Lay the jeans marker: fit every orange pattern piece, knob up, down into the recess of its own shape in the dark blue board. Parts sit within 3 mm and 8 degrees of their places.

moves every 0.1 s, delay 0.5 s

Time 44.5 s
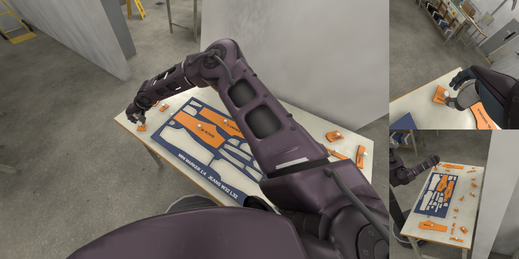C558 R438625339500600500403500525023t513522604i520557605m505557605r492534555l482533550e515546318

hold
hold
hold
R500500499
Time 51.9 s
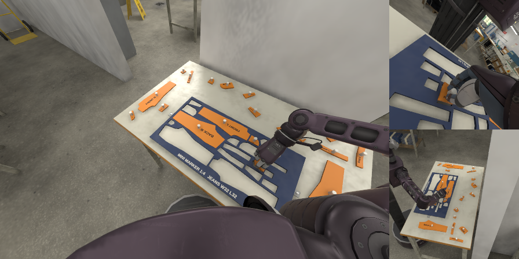C558 R564627294500600500423500436006t513529604i520547605m506549605r491534552l483533547e614553265

hold
R499500501500498500500
R499500502500496500500
R499501502500496500500
R499502501
R499504500500499500500
R499506499
R499506499
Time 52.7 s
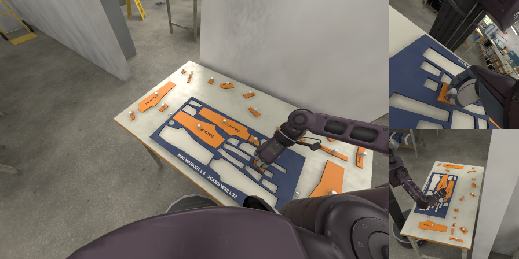C558 R564628295500600500425500434006t513529604i520547605m506549605r491534552l483533547e614553266

R499503500
hold
R499500500
hold
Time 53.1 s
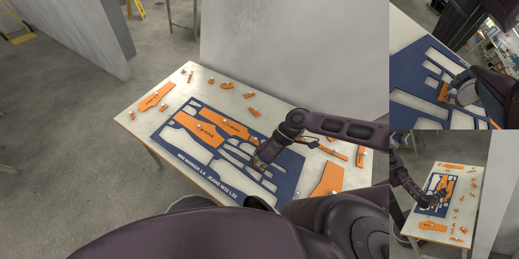C558 R564629295500600500426500432006t513529604i520547605m506549605r491534552l483533547e613553267

hold
hold
R499499500t500502500i500499500m500499500
Rt500499500i500499500m500499500
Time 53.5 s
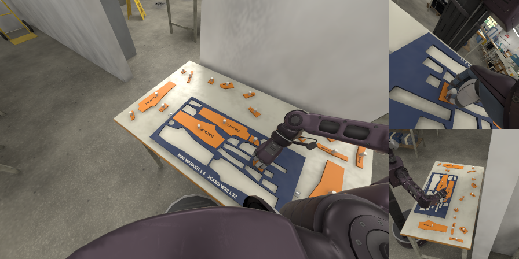C558 R563630295500600500427499432006t513529604i520547605m506549605r491534552l483533547e613554268

R499498500t500498500i500502500m500502500
R499496500t500496500i500504500m500505500
R499491500t500493500i501510500m500508500r500500501l500500501
R500484499t500495500i500509500r500500502
R503478498500502500500i500506500l500500501
R508476497500507500500r500500502l500500501
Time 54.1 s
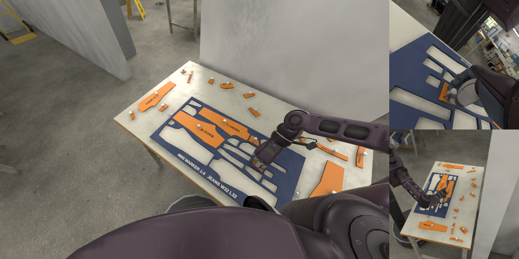C558 R563630295500600500427500432007t513528604i520547606m506549605r491534552l483533547e613554268

R519484493500516500500l500500501
R531494489500525500500r500500502l500500502
R541499486500531500500e504498443
R545500484499534499500e500491447
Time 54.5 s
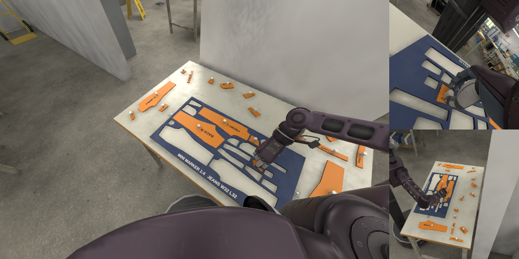C558 R564627295500600500427500432020t513522604i521555605m506556605r491534553l482533548e614553266

R547500484499536499500
R546500485500535499500
R543500486500533499500
R538500488500529499500
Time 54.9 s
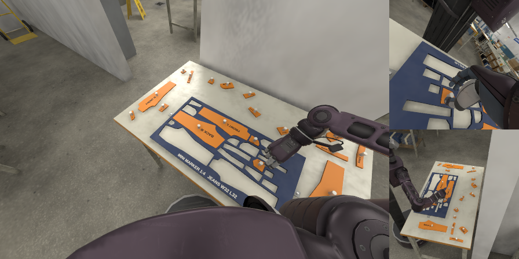C558 R572620292499600500414500450023t513522604i520557605m506557605r491534555l482533549e617553251

R526502492500520500500
R514503496500511500500
hold
R500500501500501499500
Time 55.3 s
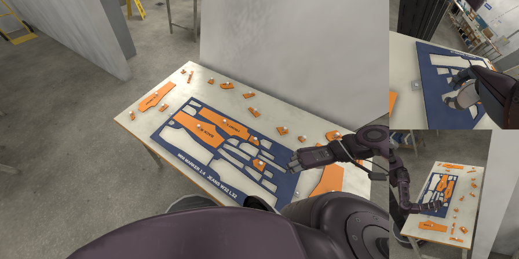C558 R591620286500600500400500498023t513522604i520557605m506557605r491534555l482533550e615550229

hold
hold
hold
hold
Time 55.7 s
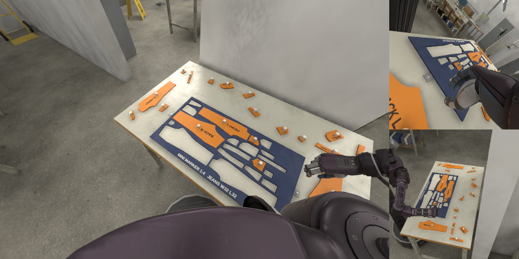C558 R604621282499600500404499529023t513522604i520557605m506557605r491534555l482533550e613550220

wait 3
B497497500
B488488500
R500500501 B477477500
B469470500
B468470500
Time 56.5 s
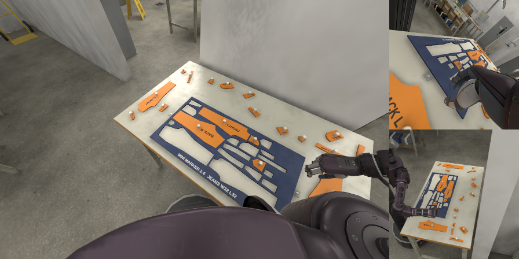C558 R604621282500600500405500530023t513522604i520557605m506557605r491534555l482533550e613550220

B475476501
R495498501 B487487501
hold
hold
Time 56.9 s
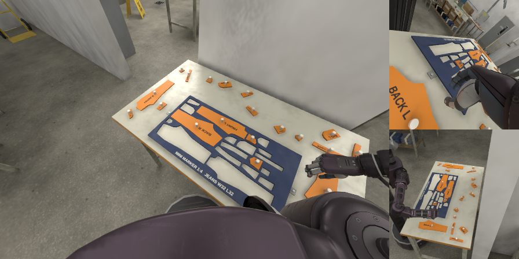C558 R605621282500600500404501530023t513522604i520557605m506557605r491534555l482533550e614550219

hold
hold
hold
hold
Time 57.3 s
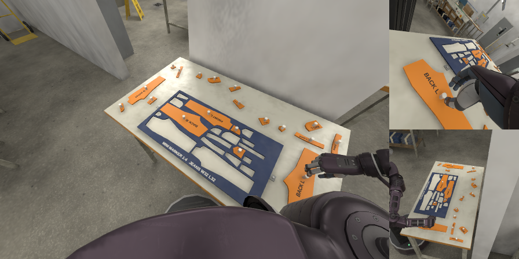C558 R603621283500600501405499530023t513522604i520557605m506557605r491534555l482533550e611550222

hold
R499504500
R500509499
R500511500
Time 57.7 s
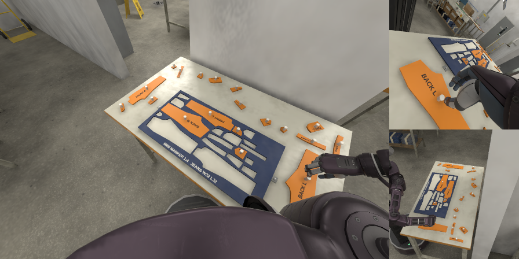C558 R604621282500600500404500530023t513522604i520557605m506557605r491534555l482533550e613550220

R499510500
R499506500
hold
hold
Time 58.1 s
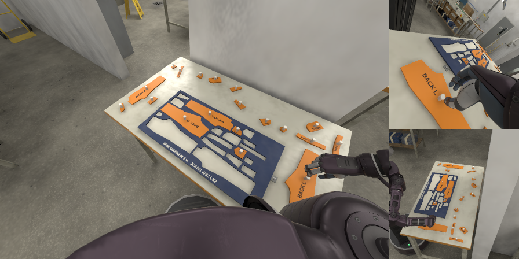C558 R604622282500600500404500530023t513522604i520557605m506557605r491534555l482533550e613550220

hold
hold
R499505501t500504500i500495500m500496500
R499510501
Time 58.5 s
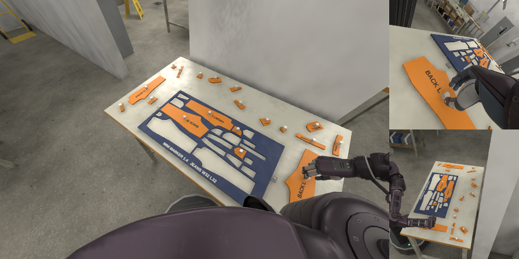C558 R604626282500600500404500530023t513522604i520557605m506557605r491534555l482533550e613551221

R499513501t500504500i500494500m500496500
R499512501t500504500i500494500m500495500
R499509501i500494500
R499506501t500504500i500494500m500495500
Rt500504500i500494500m500495500
